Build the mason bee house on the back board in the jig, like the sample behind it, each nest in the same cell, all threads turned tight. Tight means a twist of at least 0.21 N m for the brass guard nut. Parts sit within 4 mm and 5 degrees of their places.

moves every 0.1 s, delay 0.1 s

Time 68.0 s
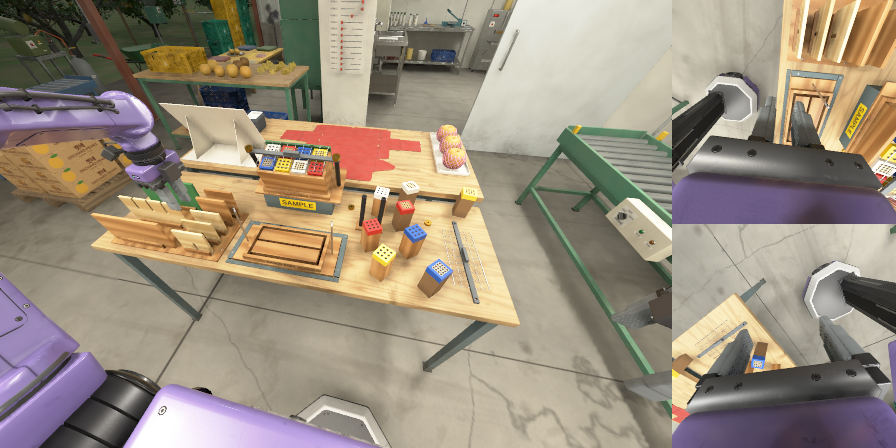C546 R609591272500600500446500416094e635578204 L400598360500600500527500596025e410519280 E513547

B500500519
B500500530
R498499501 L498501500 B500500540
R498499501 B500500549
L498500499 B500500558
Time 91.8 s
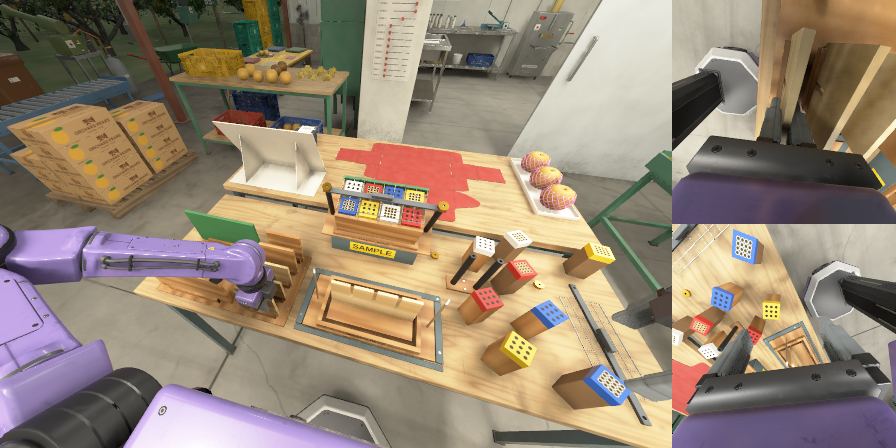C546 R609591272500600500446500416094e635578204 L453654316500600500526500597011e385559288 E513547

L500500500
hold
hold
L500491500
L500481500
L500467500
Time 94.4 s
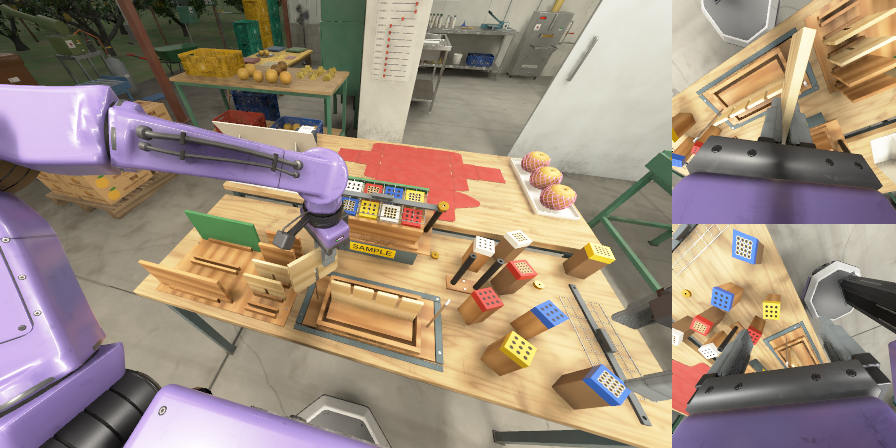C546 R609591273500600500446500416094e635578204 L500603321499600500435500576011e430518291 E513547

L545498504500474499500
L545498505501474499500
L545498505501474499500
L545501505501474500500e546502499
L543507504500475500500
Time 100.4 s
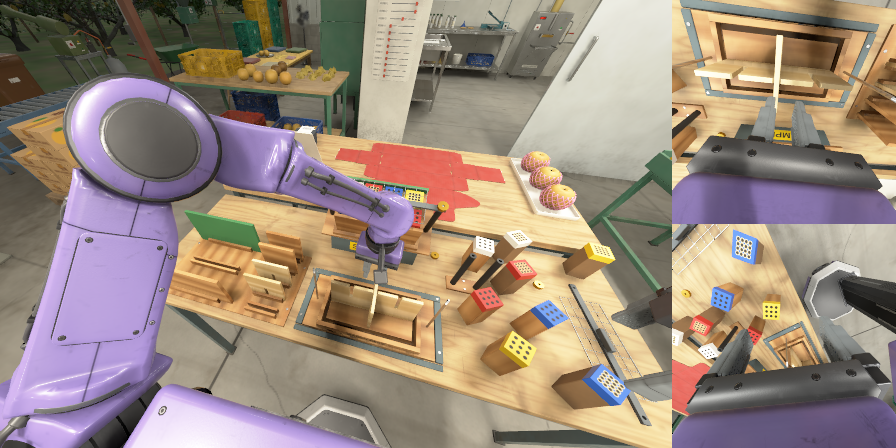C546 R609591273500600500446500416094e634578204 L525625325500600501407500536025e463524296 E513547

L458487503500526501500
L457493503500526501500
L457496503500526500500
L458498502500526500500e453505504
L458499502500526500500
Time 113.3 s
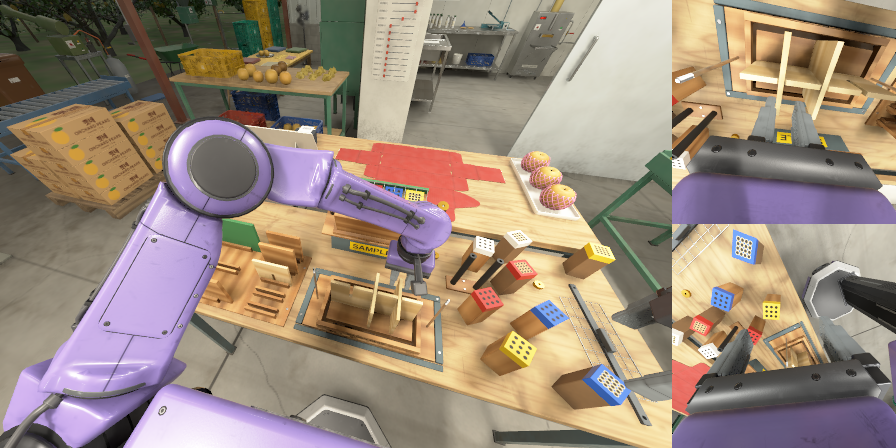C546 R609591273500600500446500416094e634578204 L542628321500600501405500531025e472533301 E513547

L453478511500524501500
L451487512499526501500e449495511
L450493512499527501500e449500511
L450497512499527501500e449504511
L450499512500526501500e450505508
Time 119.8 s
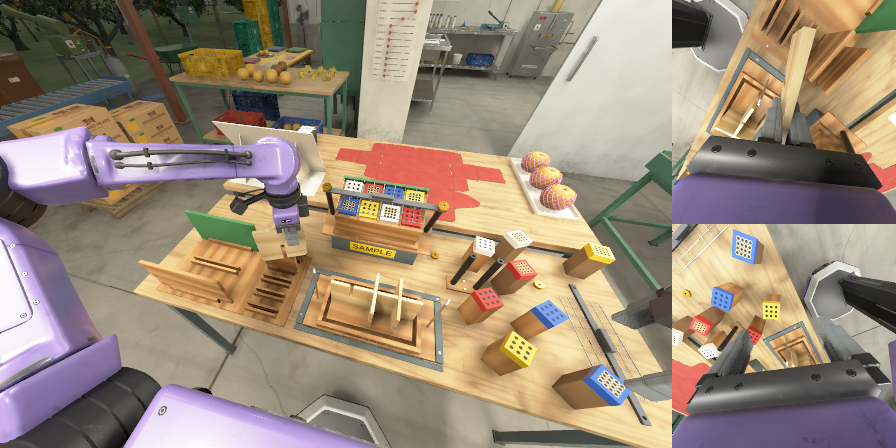C546 R609591273500600500446500416094e635578204 L478606337500600500473500596011e407535296 E513547

L531492492500475500500
L531494493500475499500
L531496493500475499500
L531497493500475499500e529485501
L531497493500475500500e530486501
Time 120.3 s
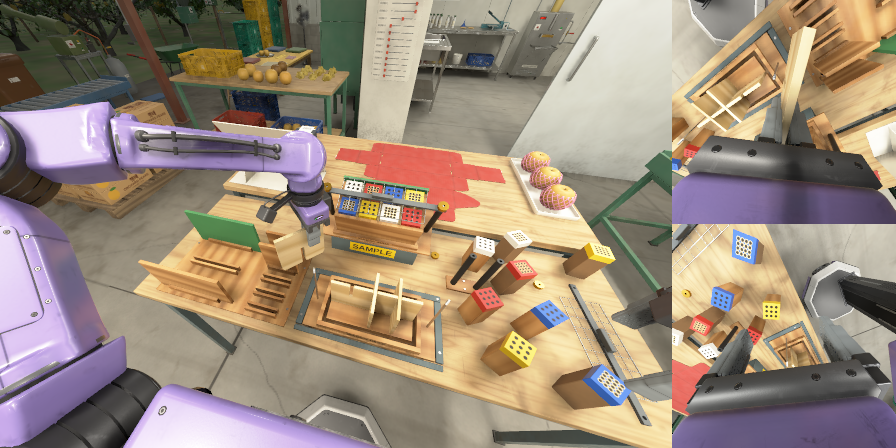C546 R609591273500600500446500416094e635578204 L490604334500600500442500582011e418527297 E513547

L531497493500474500500
L531497492500474500500
L531498493500474500500
L531499492500475500500
L531501493500475500500
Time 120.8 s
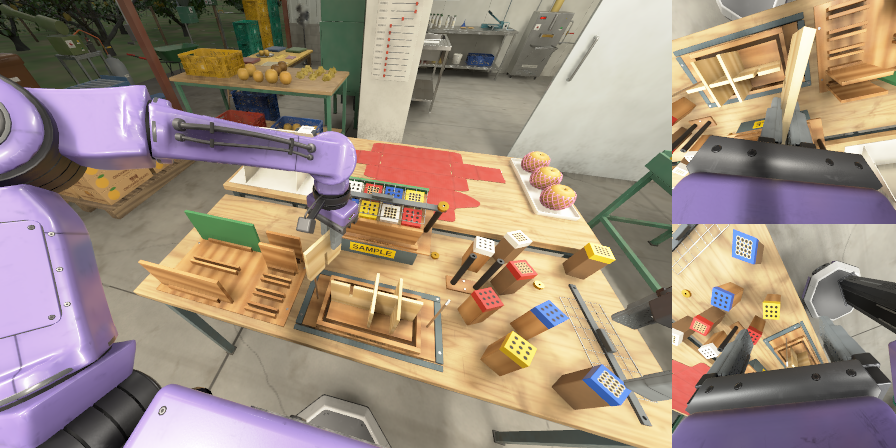C546 R609591273500600500446500416094e635578204 L502603331499600500418500557011e431521296 E513547

L531505493500475499500e532493497
L530511494500476499500e532496499
L525520494500481499500e528501502
L519527496500486500500e525504505
L511528497500491500500e517506506
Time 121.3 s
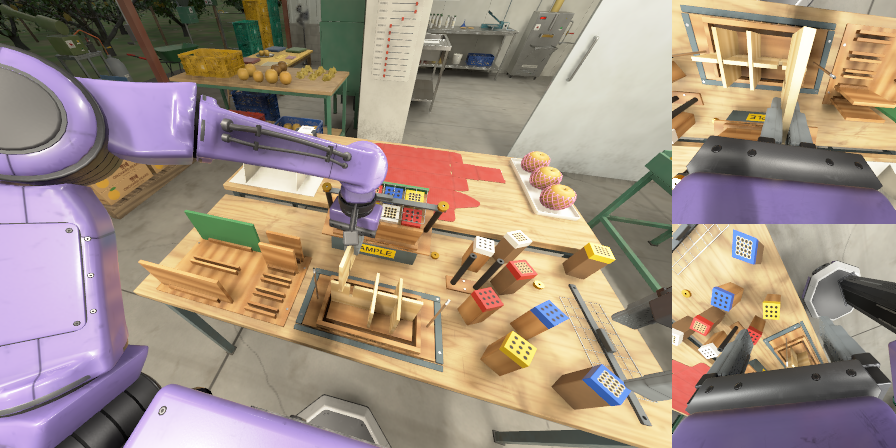C546 R609591273500600500446500416094e634578204 L513606329500600500405500532011e442520295 E513547

L505524498500494500500
L501515499
L500508499
hold
hold
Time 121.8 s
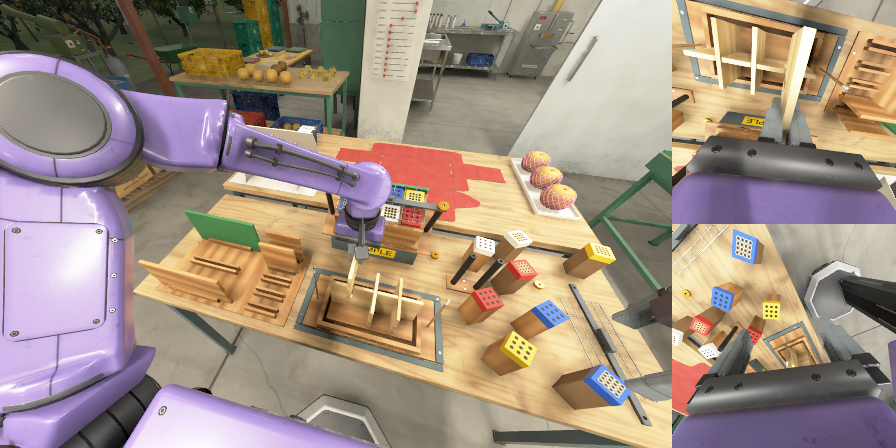C546 R609591272500600500446500416094e635578204 L515614328500600500403500526011e447521297 E513547

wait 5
L499503500
L499505500
L499508500
L499508500
L499508500
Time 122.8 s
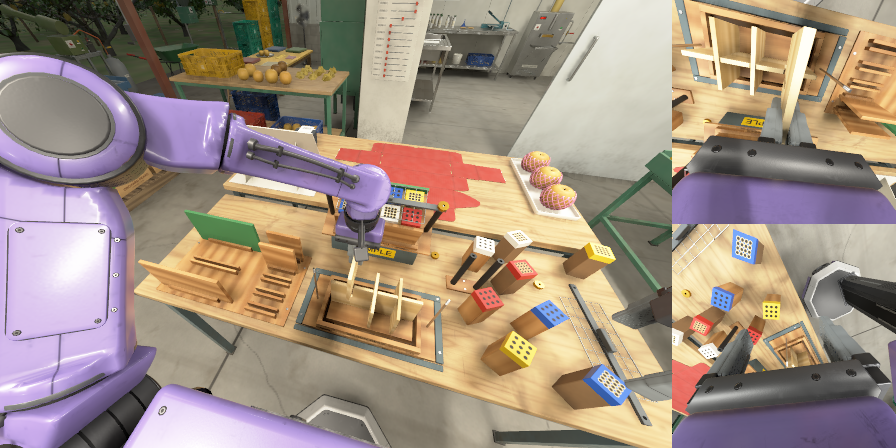C546 R609591273500600500446500416094e635578204 L515615329500600500403500526011e447522298 E513547

L500508500
L500508500
L500508500
L500507500
L500508500
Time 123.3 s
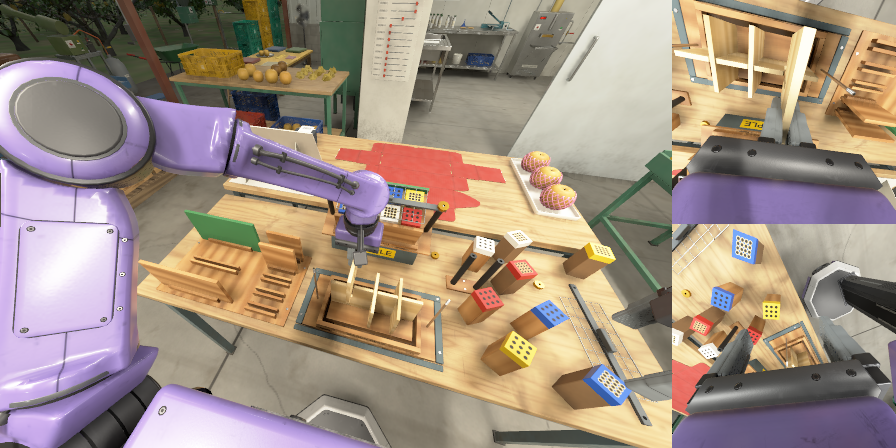C546 R609591273500600500446500416094e635578204 L514618329500600500403500526011e448523298 E513547

L500512500
L499518499
L499524499
L499529500e507511510
L500532500e509513511
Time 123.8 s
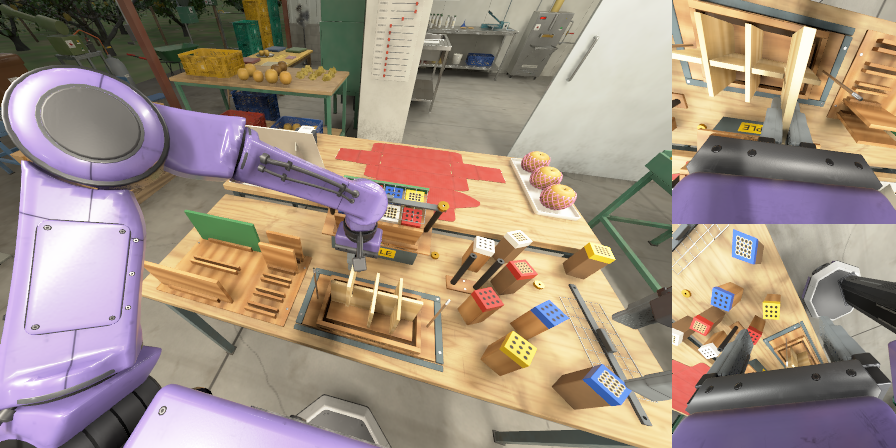C546 R609591273500600500446500416094e635578204 L514624329500600500403500526011e450524300 E513547

L500533500e510514511
L500534500e511514510
L500533500e511514510
L500533500e512515510
L500532500e512514509
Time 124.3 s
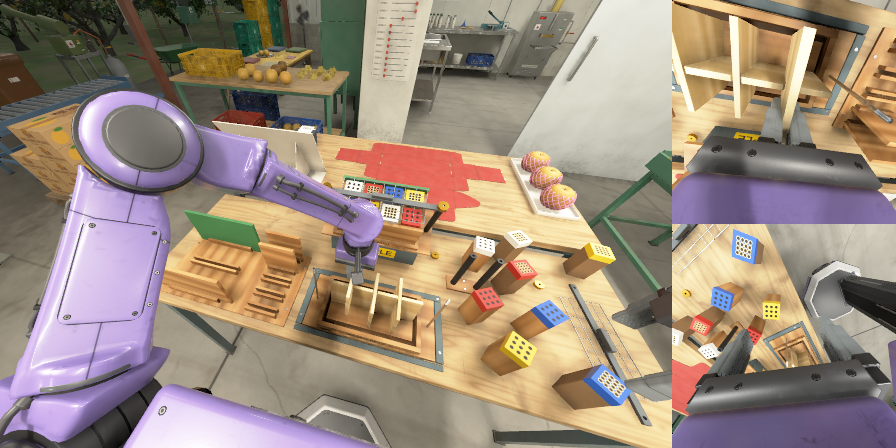C546 R609591272500600500446500416094e634578204 L514637329500600500403500526011e453529304 E513547

L499529500e511513508
L500523500e508511506
L500515499
hold
hold
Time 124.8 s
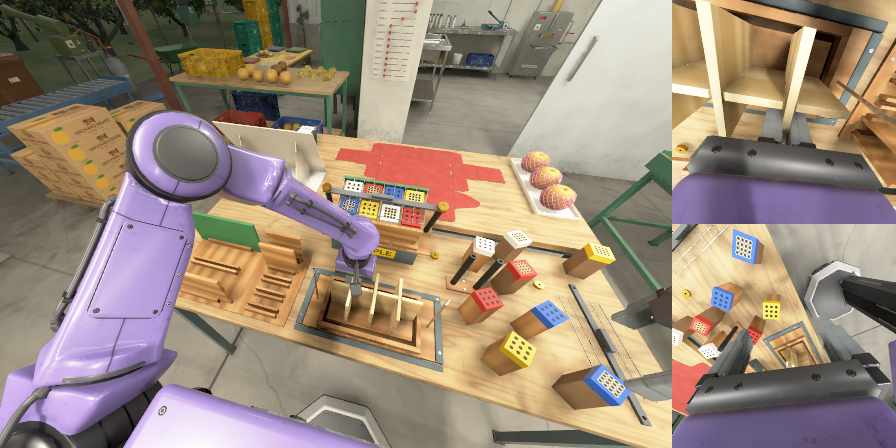C546 R609591272500600500446500416094e634578204 L514648329500600500403500526011e458535307 E513547

hold
hold
L499501500500500500514
hold
hold
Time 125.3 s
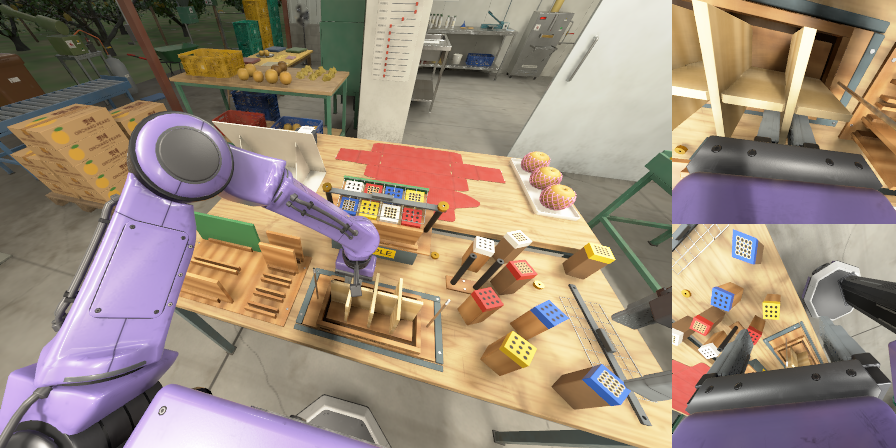C546 R609591273500600500446500416094e635578204 L514648329500600500403500526025e458535307 E513547

L500500500
L500498500
L500491500
L500481500
L500469500
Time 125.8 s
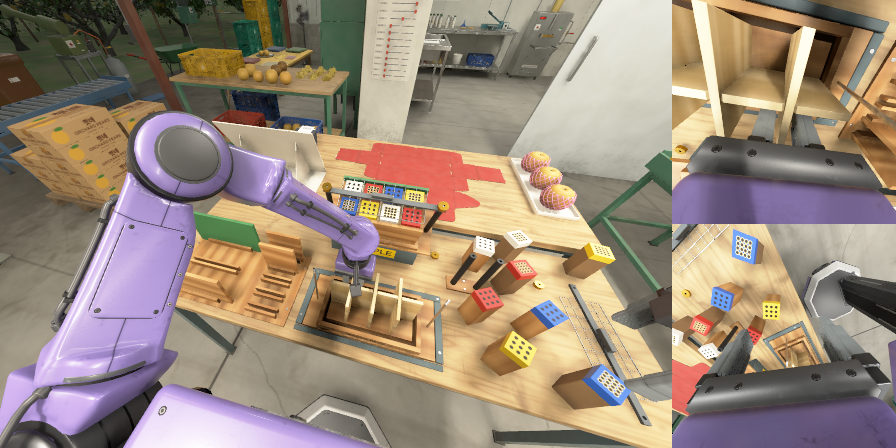C546 R609591272500600500446500416094e634578204 L514646328500600500403500526025e457534307 E513547

L500460500
L497451501500503500500e478480488
L493447503500507500500e472481488
L485452507500513500500e466486492
L479460510500518500500e464492495
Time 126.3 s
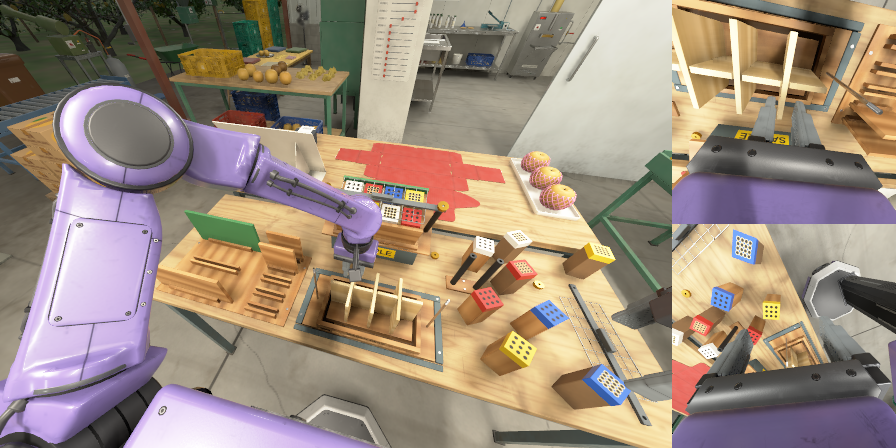C546 R609591273500600500446500416094e634578204 L513628329500600500405500531025e448526302 E513547

L474472512500522500500e464499499
L473481513500525500500e465504502
L473488514500526501500e467507504
L473492514500526501500
L472495514500525501500
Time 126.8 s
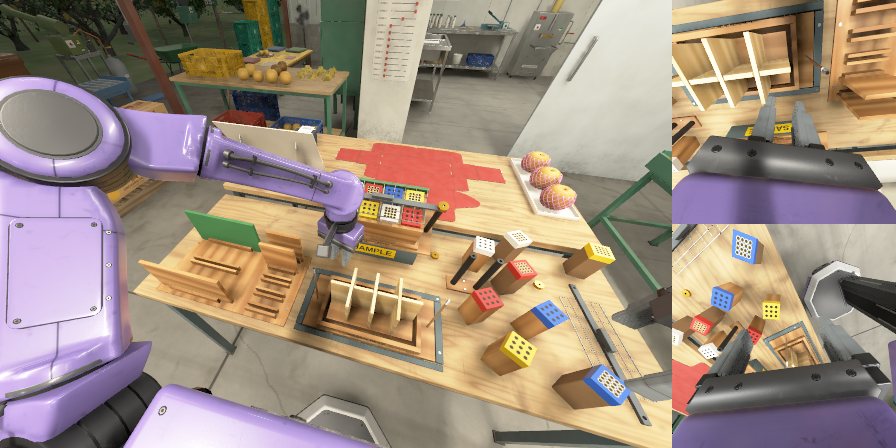C546 R609591273500600500446500416094e635578204 L504620334500600500418500557025e437526302 E513547

L472497514500525500500
L472498513500525500500
L472498513500526500500
L472498513500526500500
L472498514500526500500e472516501
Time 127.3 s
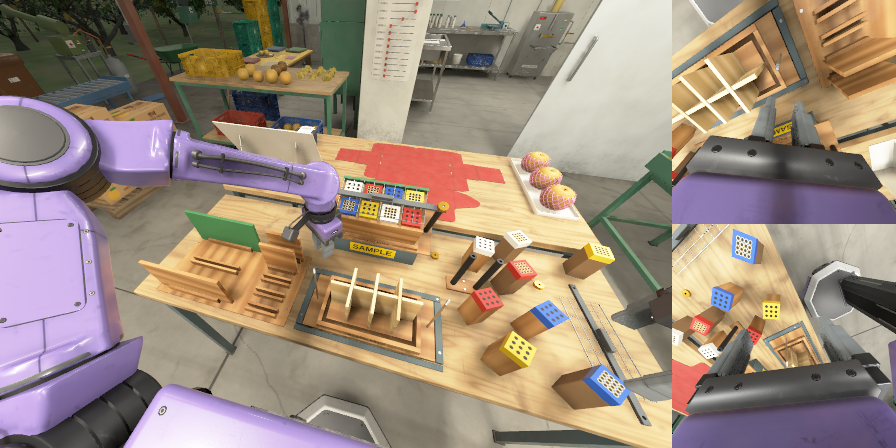C546 R609591272500600500446500416094e635578204 L492619339500600500445500583025e423532303 E513547

L472498514500525500500e473517500
L472499514500525501500e474517500
L472499514500525501500
L472499514500525501500
L473499513500526500500
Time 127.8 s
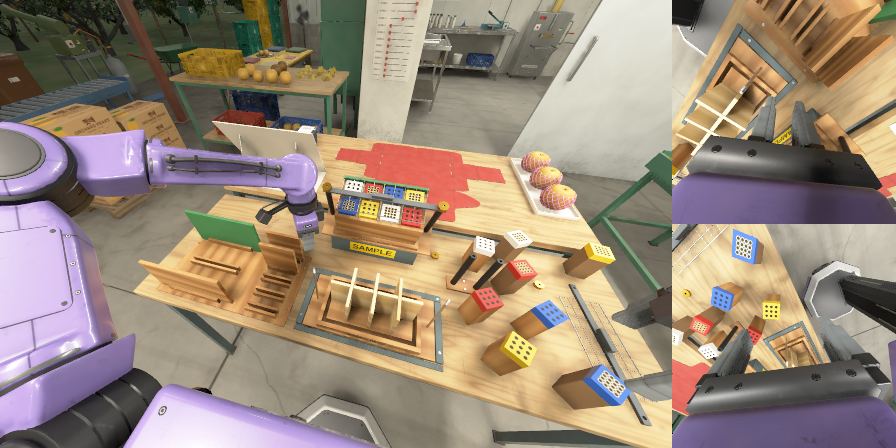C546 R609591273500600500446500416094e635578204 L481618345500600500476500597025e413538303 E513547

L472501513500526500500
L472504513500526500500
L472509514500525500500
L473519513500524500500
L476527512501521500500e485524502
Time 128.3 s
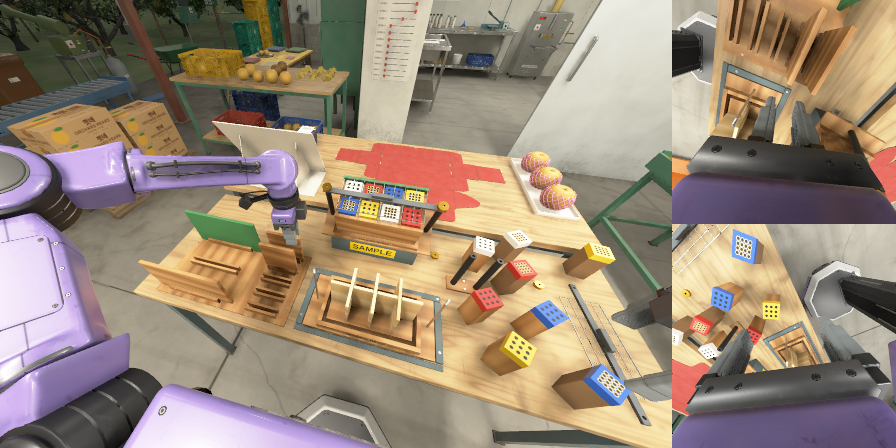C546 R609591273500600500446500416094e635578204 L470621350500600500510500599025e405544301 E513547

L482532509501516500500e489523504
L488530506501511500500
L494521503
L498512501
hold
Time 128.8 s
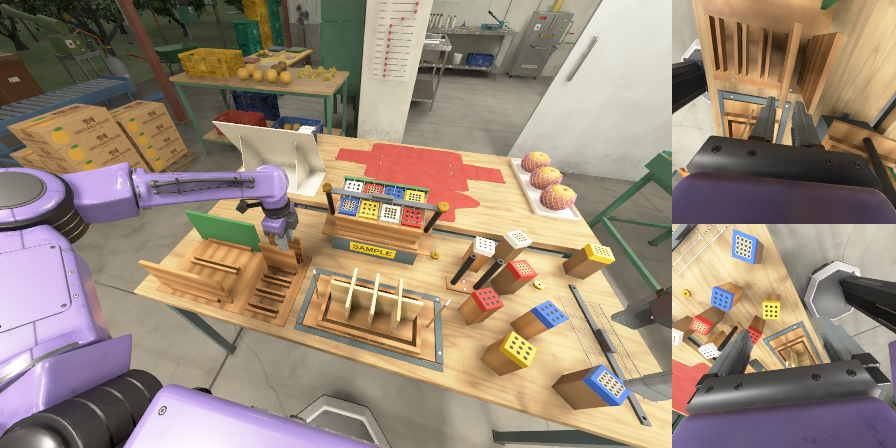C546 R609592272500600500446500416094e635578204 L465630352500600500525499597025e402550302 E513547

hold
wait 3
L500506500
L499513499
L499523499
L499529500
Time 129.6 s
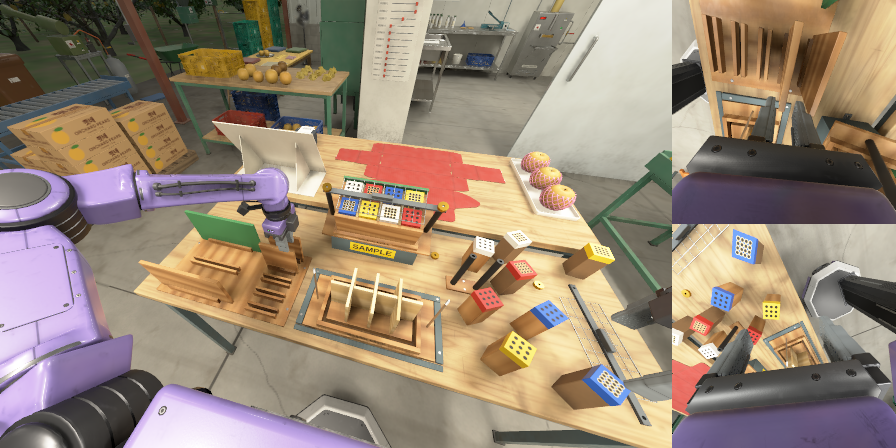C546 R609592273500600500446500416094e634578204 L465633352500600501525499597025e402552303 E513547

L500533500
L500533500e505514508
L500531500e504514507
L500526500500500500500e503513506
L500517500
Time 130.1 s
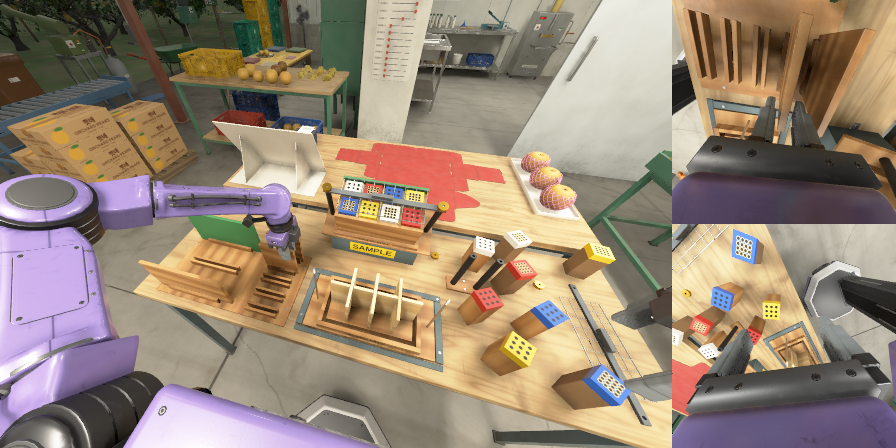C546 R609591272500600500446500416094e635578204 L465645352500600500525500597025e404556306 E513547

hold
hold
hold
hold
L500500500500500500475
hold
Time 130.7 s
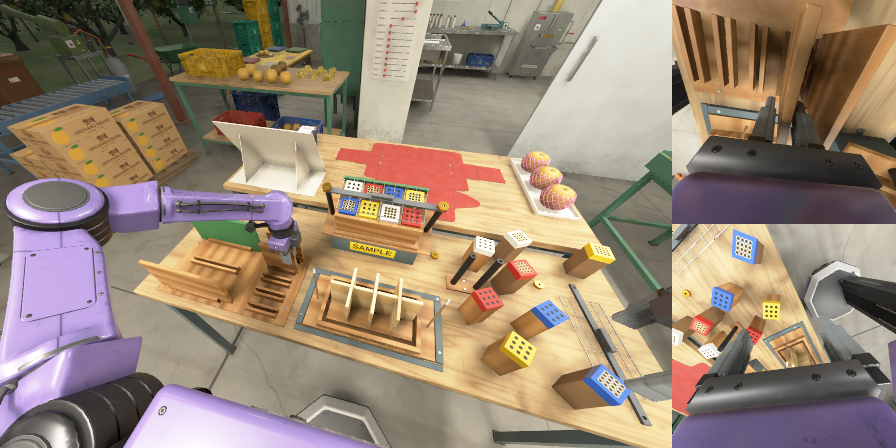C546 R609591273500600500446500416094e635578204 L465648352500600500525500597025e404557307 E513547

hold
hold
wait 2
Le497506500
Le492516499
Le488526498
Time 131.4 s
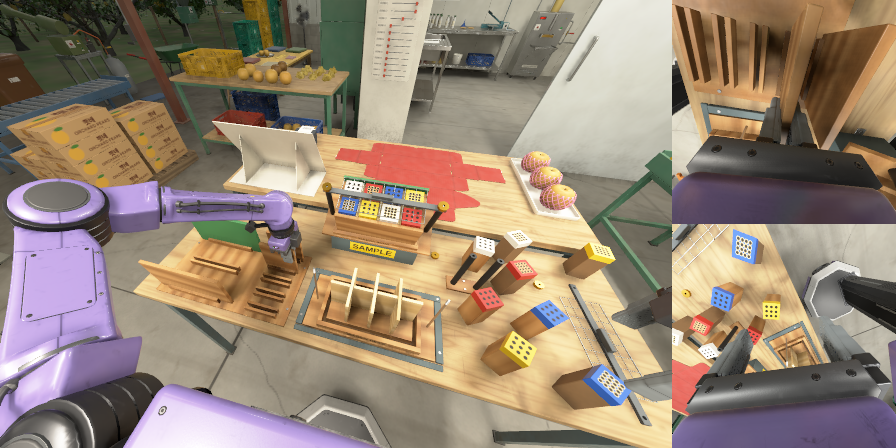C546 R609591273500600500446500416094e635578204 L465648352500600500525500597013e404558307 E513547

Le486533497
L499500500500500500500e488535497
L499500500e489533496
Le490532496
Le493532495
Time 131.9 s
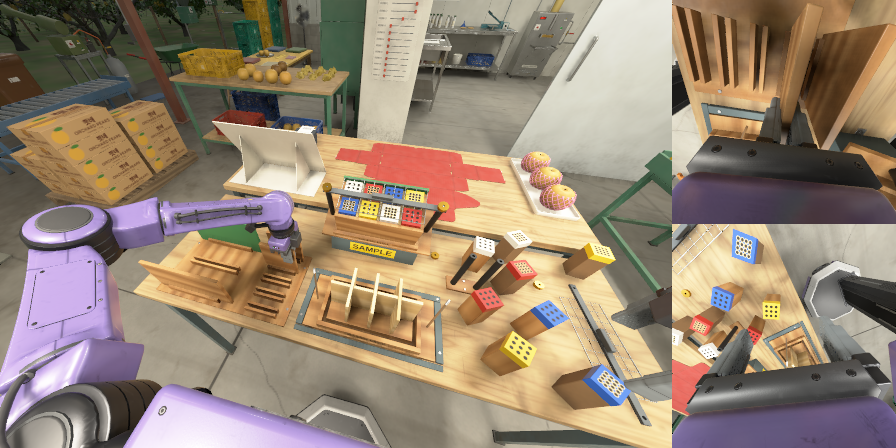C546 R609591272500600500446500416094e635578204 L465648352500600500526500597013e400569306 E513547

L500496500
L499487500
L500474500
L500461500
L503449500500499500500e498482498
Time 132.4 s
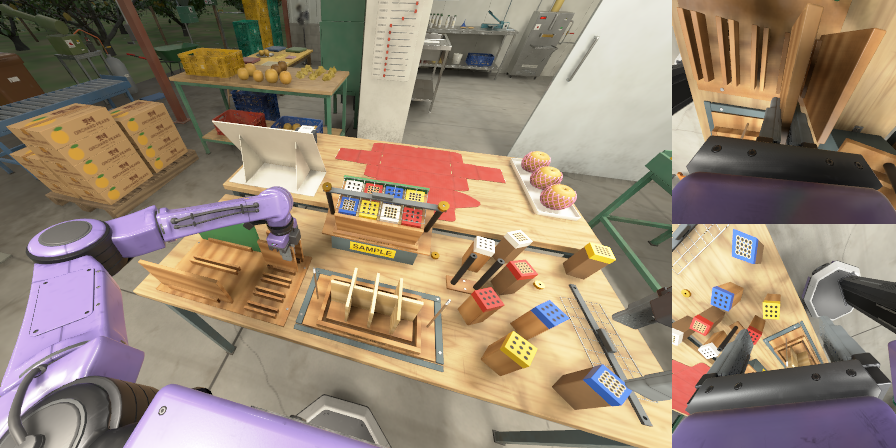C546 R609591272500600500446500416094e635578204 L465642352500600500525500597013e398574304 E513547

L506438500500498500500e503478501
L515435502500494500500e510477506
L528439504500489500500
L541451505499483501500
L553466505500478501500
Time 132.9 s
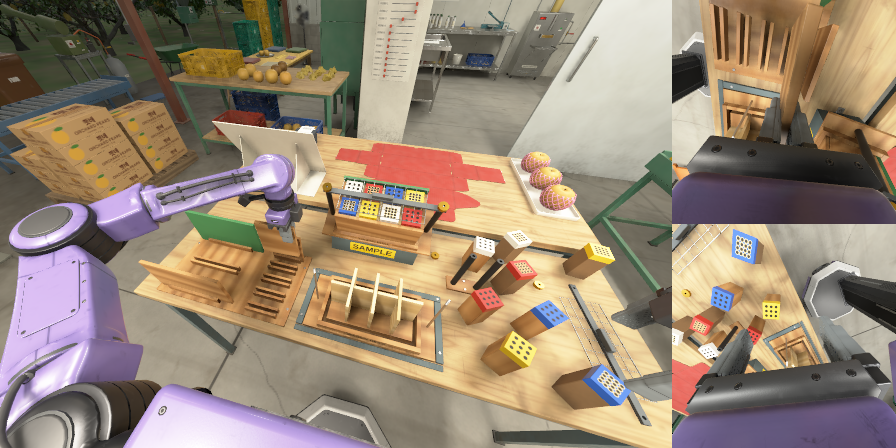C546 R609591273500600500446500416094e635578204 L470622353500600501518499598013e399568305 E513547

L560478504500475500500
L563485502500474500500e551481521
L563487499500474499500e552483518
L563487496500474499500e554484515
L563487493501474500500e553482510
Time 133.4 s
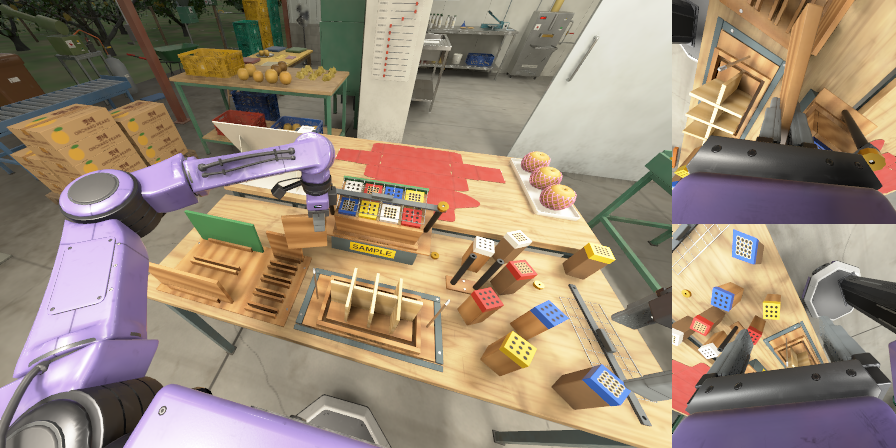C546 R609591272500600500446500416094e635578204 L493613354500600500485500599013e417558314 E513547

L563487489501473500500e554483507
L563487486501473500500
L562487482500473499500
L560487479500474499500
L559487476500474499500e552483492
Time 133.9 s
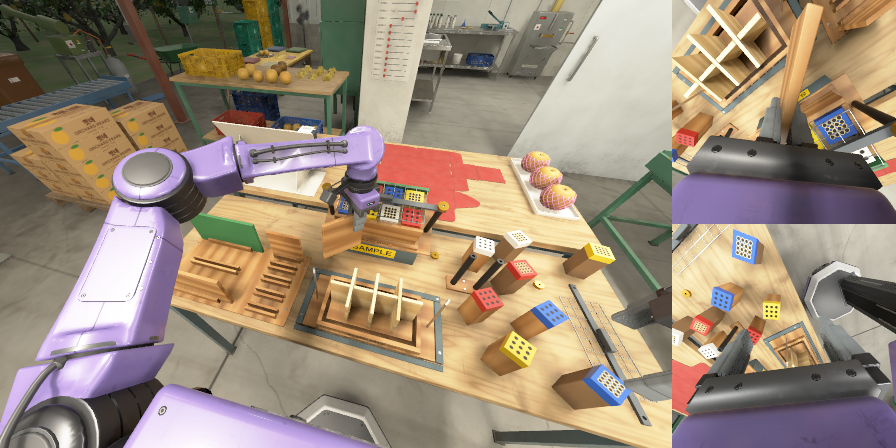C546 R609591273500600500446500416094e634578204 L517608350500600500451500587013e438551317 E513547

L557487473500474500500e551486490
L556487470500474500500e550486487
L554487466500473500500e548486484
L552487464501473500500e546486481
L551487461501473499500
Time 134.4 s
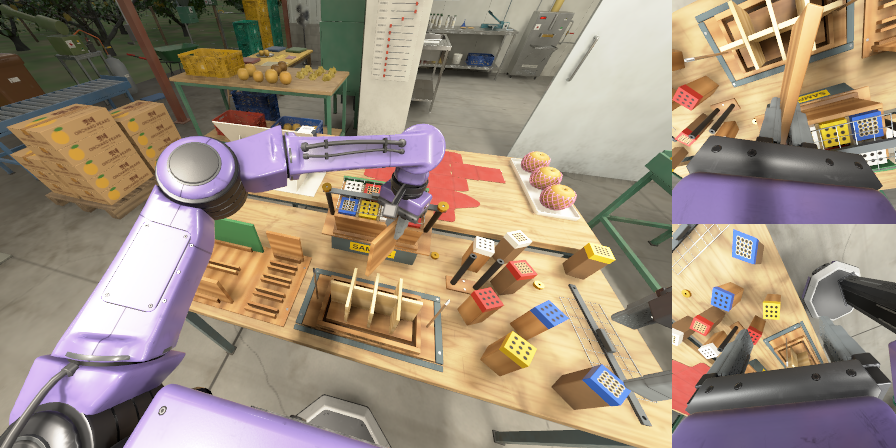C546 R609592272500600500446500416094e634578204 L542603338499600500422500562013e462544311 E513547

L549487459500474499500
L545498459500475499500e539495479
L540516461500477500500e535505484
L532538467500482500500e528514491
L522556476500488500500e522521498
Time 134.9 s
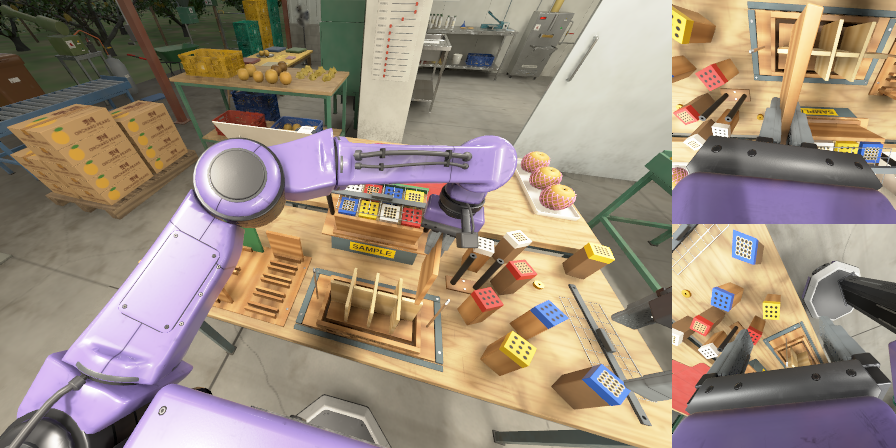C546 R609591273500600500446500416094e634578204 L558603324500600500407499536013e475542305 E513547

L513566485500493499500e515524503
L506569492500496499500e512527506
L502561496500497499500e508526507
L500549498
L500535499
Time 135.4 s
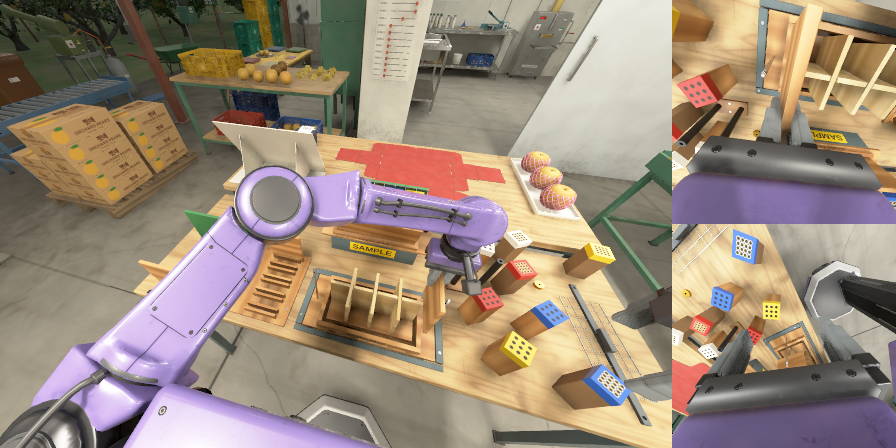C546 R609591272500600500446500416094e634578204 L563627319500600500404500526013e482550305 E513547

L500526499
L500518500
L499511500
hold
hold
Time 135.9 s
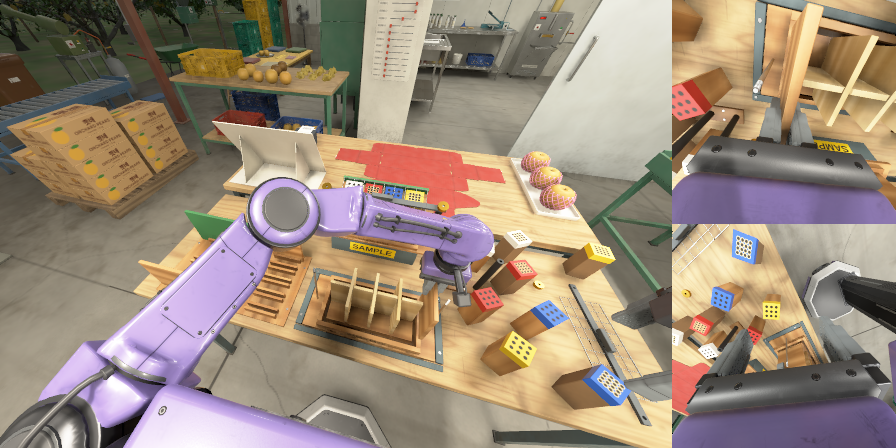C546 R609591272500600500446500416094e634578204 L563636318500600500403500526013e483556306 E513547

hold
L500500500
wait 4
L499506500501500504500
L499512500501499507500
L500517500502499510500e521517489
L501517500503500510500e519521490
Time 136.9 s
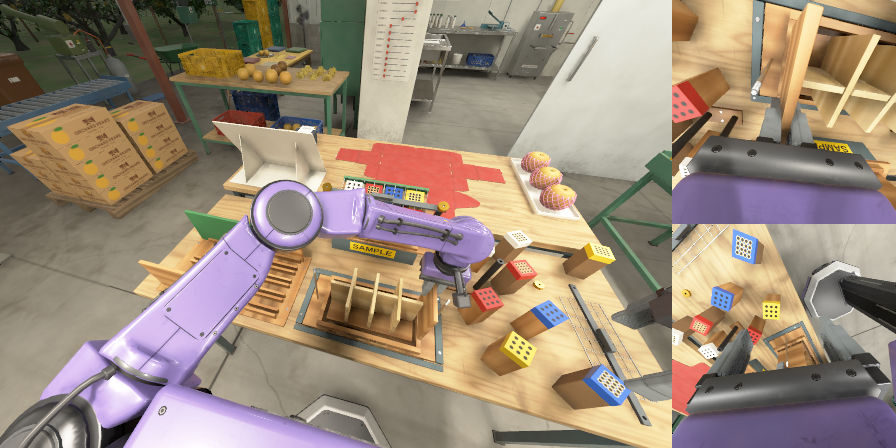C546 R609591273500600500446500416094e635578204 L563637319497600501403497526013e485557305 E513547

L500514500e514519495
L500511500502500504500e507515498
hold
L501503499
L502501499499500499500
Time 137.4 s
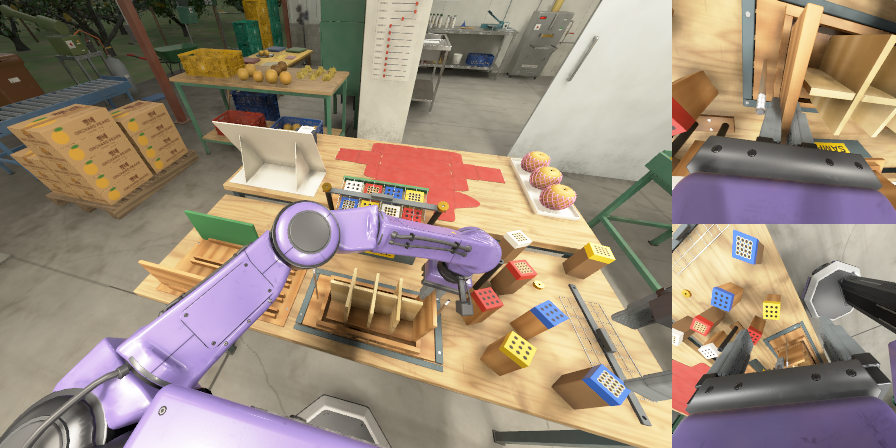C546 R609591273500600500446500416094e635578204 L563643319488599504404488525013e490563303 E513547

L502501499499500498500
L499503500498500496500
L496506501498500493500
L494509501498500491500
L494510501498500492500
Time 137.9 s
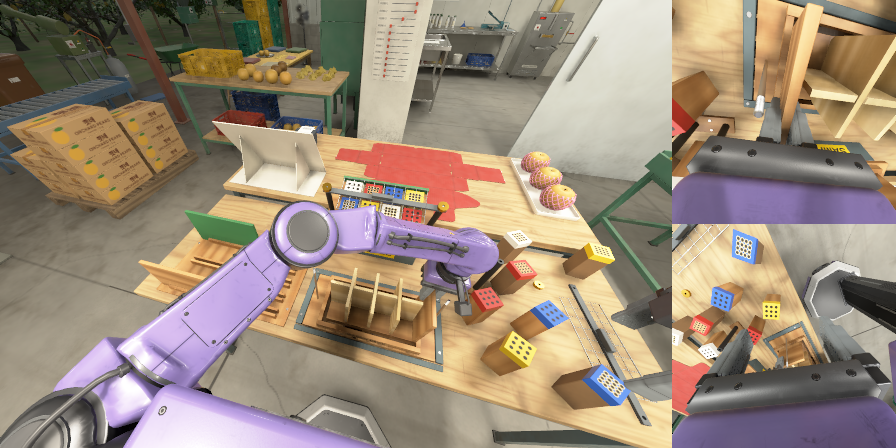C546 R609592273500600500446500416094e634578204 L563644319491600503404491525013e489563304 E513547

L495510501498500494500
L497509501498500496500
L498507500
hold
hold
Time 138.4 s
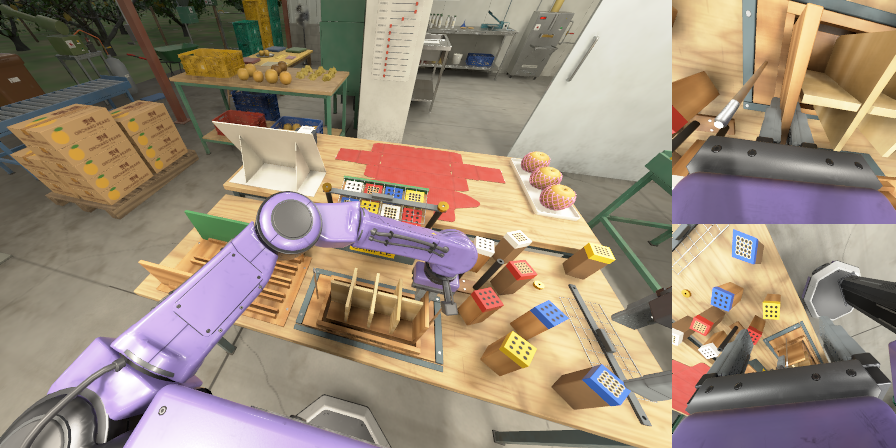C546 R609591273500600500446500416094e635578204 L561648319500600500403500525013e483563308 E513547

hold
hold
L500502500500500500513
hold
hold
hold
